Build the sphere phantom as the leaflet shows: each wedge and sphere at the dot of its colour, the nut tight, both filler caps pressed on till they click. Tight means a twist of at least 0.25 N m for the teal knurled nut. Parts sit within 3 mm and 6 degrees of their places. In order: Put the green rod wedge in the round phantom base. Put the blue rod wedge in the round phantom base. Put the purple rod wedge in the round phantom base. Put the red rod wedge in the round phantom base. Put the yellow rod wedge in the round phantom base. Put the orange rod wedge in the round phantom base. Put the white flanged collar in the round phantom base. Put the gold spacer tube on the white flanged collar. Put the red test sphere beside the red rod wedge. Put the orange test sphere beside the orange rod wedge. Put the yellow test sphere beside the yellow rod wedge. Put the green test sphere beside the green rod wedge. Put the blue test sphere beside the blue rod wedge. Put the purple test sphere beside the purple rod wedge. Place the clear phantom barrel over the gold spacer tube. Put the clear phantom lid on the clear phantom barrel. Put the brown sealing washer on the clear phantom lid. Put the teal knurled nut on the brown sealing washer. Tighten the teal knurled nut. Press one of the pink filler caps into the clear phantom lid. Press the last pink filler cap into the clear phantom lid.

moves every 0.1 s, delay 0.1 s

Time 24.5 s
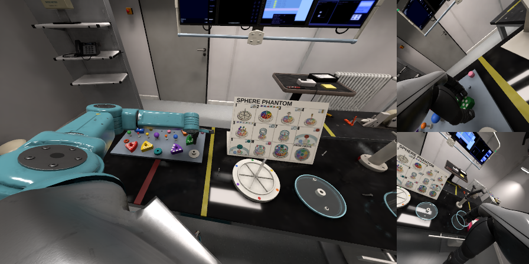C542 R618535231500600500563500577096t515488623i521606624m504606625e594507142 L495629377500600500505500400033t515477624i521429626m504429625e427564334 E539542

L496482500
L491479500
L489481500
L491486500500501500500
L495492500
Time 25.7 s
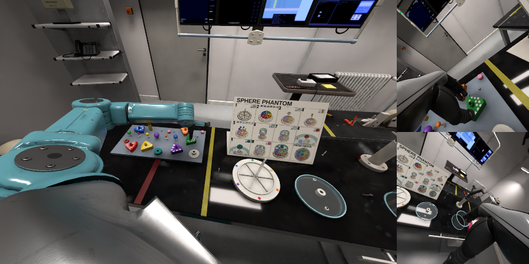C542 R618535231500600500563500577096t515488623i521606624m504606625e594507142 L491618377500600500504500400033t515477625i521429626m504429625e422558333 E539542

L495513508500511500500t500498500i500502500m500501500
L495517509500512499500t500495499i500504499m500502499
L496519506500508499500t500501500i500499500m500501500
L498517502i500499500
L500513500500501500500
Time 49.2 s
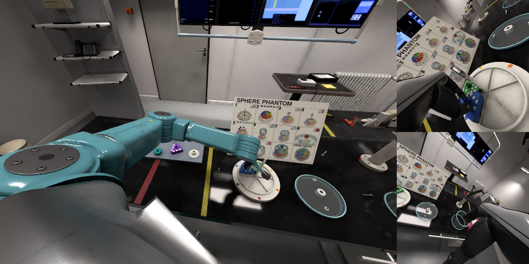C542 R618535231500600500563500577096t515488623i521606624m504606625e594507142 L554624332494600505431499428001t516463624i516439625m506455563e470572335 E539542

L499504500498500497500
L499504500497500496500
L499503501497500496500
L499503501498500497500
L499503501498500498500
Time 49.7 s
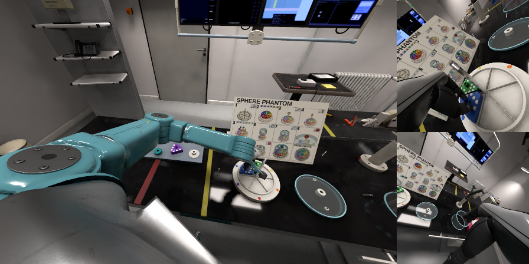C542 R618535231500600500563500577096t515488623i521606624m504606625e594507142 L554626332499600501431500428001t516463624i516439625m506455563e466573335 E539542

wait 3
Lt500497499i500504499
Lt501500500i500501500
Lt500501500i500499500
Lt500502500i500498500
L500500500t500502500i500498500
L500499500t500503500i500497500
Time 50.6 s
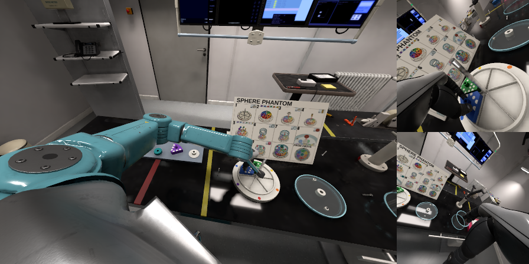C542 R618535231500600500563500577096t515488623i521606624m504606625e594507142 L554627332501600499431500428004t516465624i516437625m506455563e465574335 E539542

L499495500t500509500i500492500m500502503
L498491501i500493500m500501504
L493487505500504500500i500497500m500501509
L485486509500508500500t499503500i499501500m500501507
L471488516500516500500m500500506
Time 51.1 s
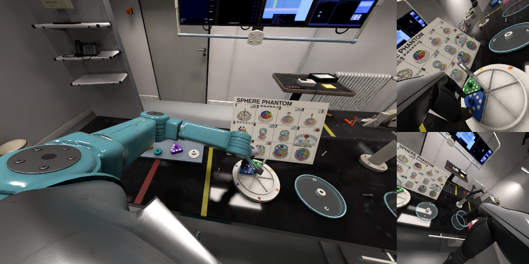C542 R618535231500600500563500577096t515488623i521606624m504606625e594507142 L551623333501600499428500431015t516474624i516430625m506457569e463572336 E539542

L459491522500523500500i500501500e445476508
L449494526500528500500e436472503
L444497526500530501500m500500501e437471497
L444499524500529501500m500500501
L446500522499527500500
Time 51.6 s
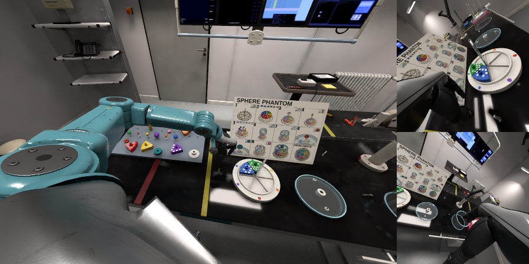C542 R618535231500600500563500577096t515488623i521606624m504606625e595507142 L528619345499600500405499469016t515475624i515431625m506457573e436560338 E539542

L448500522499526500500
L448500523500527500500
L447499524500528500500
L445499524500529500500
L446499524499529500500
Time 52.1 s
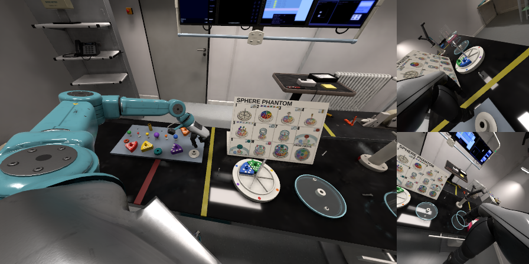C542 R618535231500600500563500577096t515488623i521606624m504606625e595507142 L500619357500600500401500517016t515475624i515431625m506457574e417552332 E539542

L450499522499527500500
L457499519500523500500
L465500515500518501500
L474501510500514501500
L483501507500510501500
